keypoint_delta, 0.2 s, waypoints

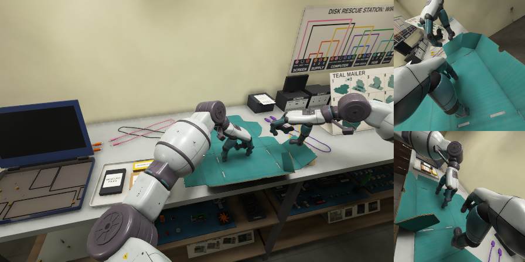R 342 494 622, -28 95 15, -86 -31 39, 31, tips 24 22 136, 24 93 137, 9 54 93. L 159 564 600, 0 100 1, -96 0 -29, 59, tips 21 -4 153, 21 -111 154, 8 -54 93. Base. Camera 586, -1 58 81, 100 2 0

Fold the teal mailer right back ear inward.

R505497542499500493501505476t500504500i500495499m500500498 L503530503488496495497503496t499501500i501495500m500500500 B500500500
